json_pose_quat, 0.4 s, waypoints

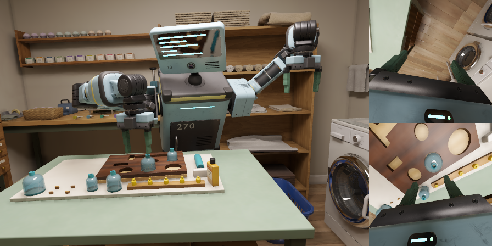R 540 -288 117, 1 1 -100, 45 89 1, 64. L 492 332 282, 0 0 -100, 0 100 0, 110. Base. Camera 1310 -259 344, -97 16 -19, 17 98 -4
{"right": {"position": [0.540, -0.288, 0.117], "rotation": [0.002, 0.232, 0.973, 0.004], "gripper": 0.064}, "left": {"position": [0.492, 0.332, 0.282], "rotation": [0.000, 0.000, 1.000, 0.000], "gripper": 0.110}, "base": [0.000, 0.000, 0.000]}

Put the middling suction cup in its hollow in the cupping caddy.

{"right": {"position": [0.597, -0.367, 0.089], "rotation": [0.000, 0.422, 0.907, 0.002]}, "left": {"position": [0.493, 0.332, 0.281]}}
